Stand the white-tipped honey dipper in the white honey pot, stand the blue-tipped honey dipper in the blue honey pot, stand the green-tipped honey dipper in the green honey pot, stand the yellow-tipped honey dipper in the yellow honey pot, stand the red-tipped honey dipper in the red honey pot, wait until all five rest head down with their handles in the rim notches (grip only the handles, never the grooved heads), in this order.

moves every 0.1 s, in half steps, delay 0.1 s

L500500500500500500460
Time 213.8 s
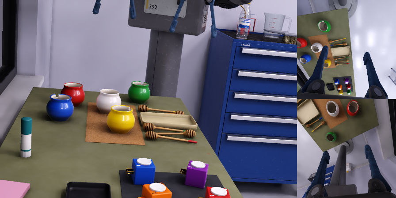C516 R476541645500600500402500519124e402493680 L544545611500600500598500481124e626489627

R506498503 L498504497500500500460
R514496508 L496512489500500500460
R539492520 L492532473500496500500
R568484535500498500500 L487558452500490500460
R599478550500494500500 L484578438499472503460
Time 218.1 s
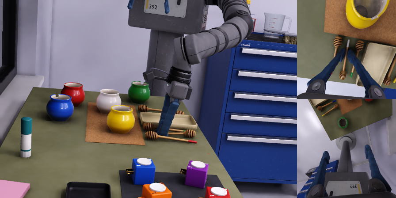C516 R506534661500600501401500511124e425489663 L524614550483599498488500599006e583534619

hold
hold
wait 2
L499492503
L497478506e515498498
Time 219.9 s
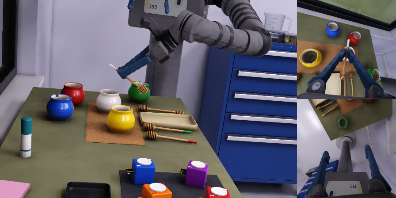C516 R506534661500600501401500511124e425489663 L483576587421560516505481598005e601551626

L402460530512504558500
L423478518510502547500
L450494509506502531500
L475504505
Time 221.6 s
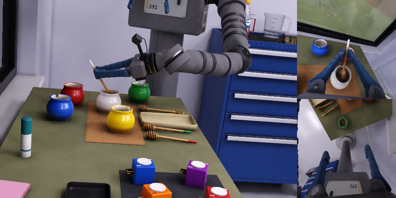C516 R506534661500600501401500511124e425489663 L469584592407531521515479597005e590568635

L501534502
L503524501
L502516499
L502510499502500499518
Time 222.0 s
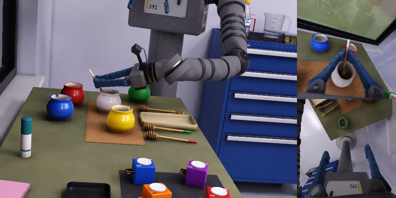C516 R506534661500600501401500511124e425489663 L469590592407531521514479597005e589569637

hold
L500502500
hold
hold
hold
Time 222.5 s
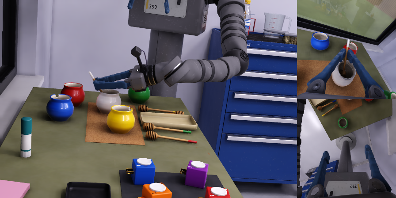C516 R506534661500600501401500511124e425489663 L469591592407531521514478596005e589569637

hold
hold
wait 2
L506492499
L516484496499500498491
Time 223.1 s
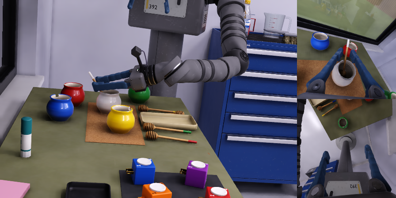C516 R506534661500600501401500511124e425489663 L469591592407532521514478596024e589569637

L543474494498500492500
L566472495497500483500e559476487
L582482500495500466500e571456476
L584498506494502448500e566434466
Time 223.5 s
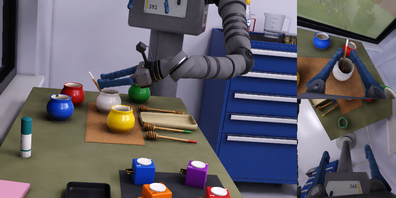C516 R506534661500600501401500511124e425489663 L477587591409537520513478597015e598565635

L584514510493502435500
L585522512491502427500
L592528513490500421500
L597532514487500416500
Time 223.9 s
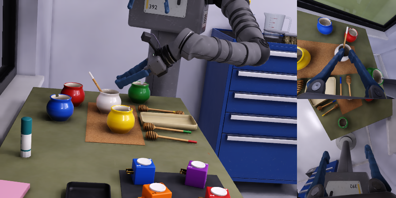C516 R506534661500600501401500511124e425489663 L491589593430569518505480598015e606551627

L600534515487500411500
L599532513487498411500
L594532512484498410500
L586532509484498415500
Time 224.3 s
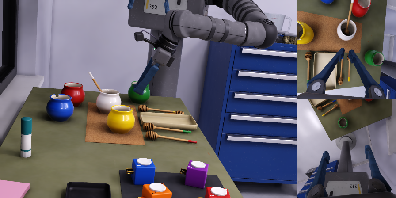C516 R506534661500600501401500511124e425489663 L508595595471595511496488599015e602533620

L571532508486498425500
L554532506490498441500
L534528504493500463500
L517520502495500480500
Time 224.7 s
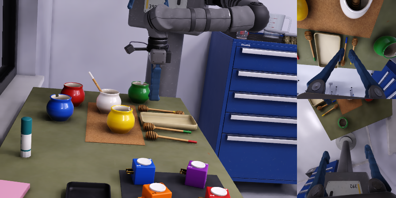C516 R506534661500600501401500511124e425489663 L520601597511599503491498600015e591524617

hold
hold
L500502500
hold
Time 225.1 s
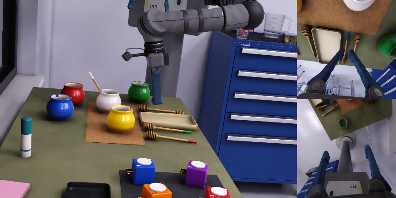C516 R506534661500600501401500511124e425489663 L521603597517599501491500600015e590524616

hold
L498512501
L498524501
L498538501e496530505
L500542500
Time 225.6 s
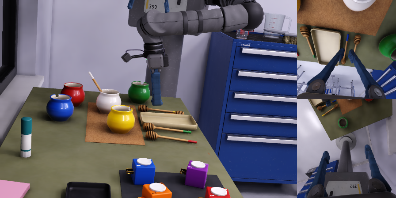C516 R506534661500600501401500511124e425489663 L521605597517598501491500600015e589526617

L500542500
L500538500
L500530500
L500520500
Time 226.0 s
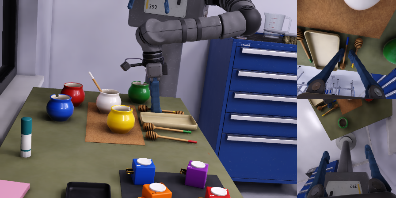C516 R506534661500600501401500511124e425489663 L521612597517598501491500600015e588531618

L500512500
hold
L500508500500500500493
hold
hold
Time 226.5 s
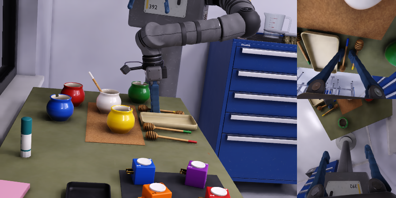C516 R506534661500600501401500511124e425489663 L521613597517599501491500600015e588531618

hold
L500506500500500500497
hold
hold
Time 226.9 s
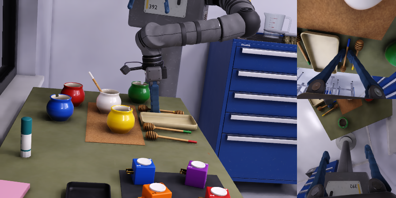C516 R506534661500600501401500511124e425489663 L521614597517599501491500600005e588532618

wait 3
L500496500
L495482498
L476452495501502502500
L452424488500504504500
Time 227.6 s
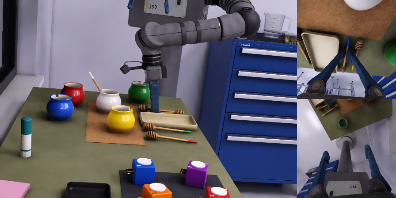C516 R506534661500600501401500511124e425489663 L520611597517599502491500600005e587530617

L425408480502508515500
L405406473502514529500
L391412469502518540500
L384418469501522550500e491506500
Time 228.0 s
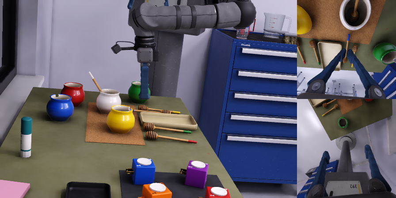C516 R506534661500600501401500511124e425489663 L505595593504600502498498600000e582523616

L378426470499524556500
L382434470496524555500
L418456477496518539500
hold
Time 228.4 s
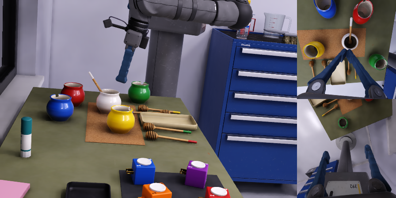C516 R506534661500600501401500511124e425489663 L486584588475597503512500599000e579526617

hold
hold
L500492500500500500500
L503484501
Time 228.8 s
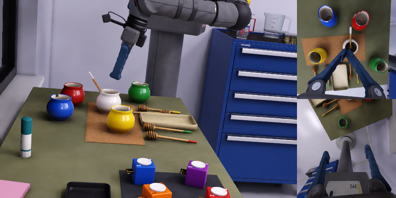C516 R506534661500600501401500511124e425489663 L484583587472596503514501599000e580526617

L520482507501496497500
L542494513502490495513
L562526520501482490500
L572560526501478490500
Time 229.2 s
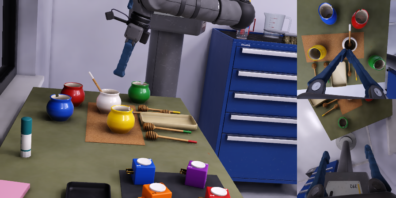C516 R506534661500600501401500511124e425489663 L490582589475597502509500600000e585525617

L574584530500476488500
L570590527500478488500
L556582522501482490500
L538570515501486493500
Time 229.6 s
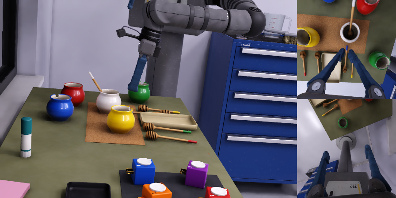C516 R506534661500600501401500511124e425489663 L502596594481598499496500600013e594532618

L522548506
L511530503
hold
L501506502502500499500
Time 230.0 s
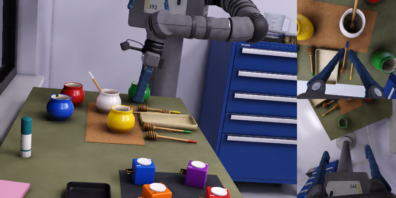C516 R506534661500600501401500511124e425489663 L505603595482598498492500600013e596536619

hold
hold
hold
L500510500
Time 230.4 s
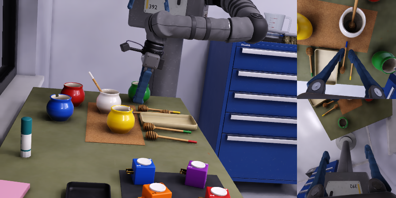C516 R506534661500600501401500511124e425489663 L505603595483598499492500600013e596536619

L500522500
L500536500
L500542500
L500542500e496530509
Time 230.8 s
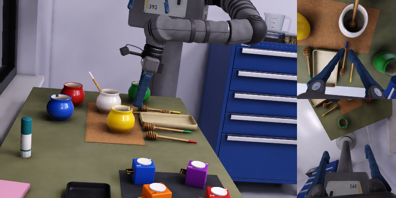C516 R506534661500600501401500511124e425489663 L505608595483599499492499600013e595538620

L500538500
L499528498
L500518500
L500510500
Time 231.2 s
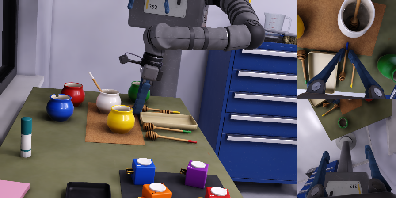C516 R506534661500600501401500511124e425489663 L505613595483598499492499600013e595542621

L500508500
hold
L500506500500500500494
hold
hold
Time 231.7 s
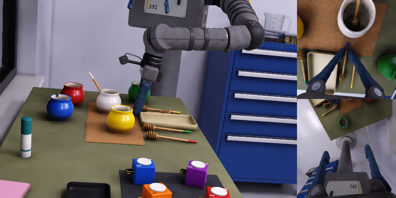C516 R506534661500600501401500511124e425489663 L505613594483598499492500600008e595542621

L501506502
hold
hold
L499496503
L498480501
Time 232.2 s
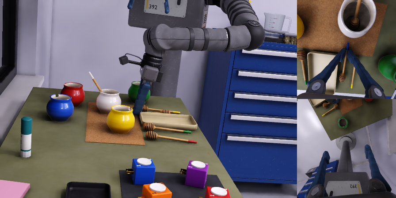C516 R506534661500600501401500511124e425489663 L505613594483598499492500600006e595542621

L490446499
L478410494
L456386488500504509500
L436378483499510519500
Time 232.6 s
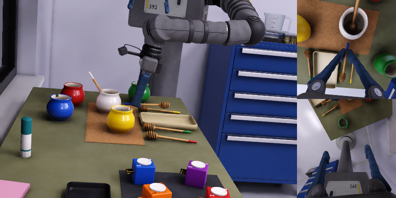C516 R506534661500600501401500511124e425489663 L501601594481598499493500600006e593535619

L417386478498518533500
L401396475496524546500
L390410472495528556500
L385420470492528564500e482548512
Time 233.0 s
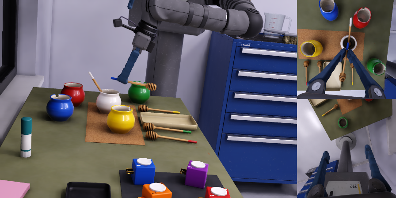C516 R506534661500600501401500511124e425489663 L485582590459591501505501600006e590533618

L379430469489528566500e473562517
L377438468485526568500
L378446467482522570500
L384454469481520568500
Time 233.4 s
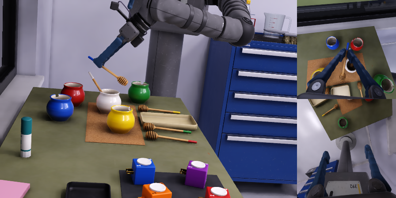C516 R506534661500600501401500511124e425489663 L464571585428569505519513597006e583542621

L397466471479516565500
L410474475480514559500
L427486479482510554500
L437492482483508548500
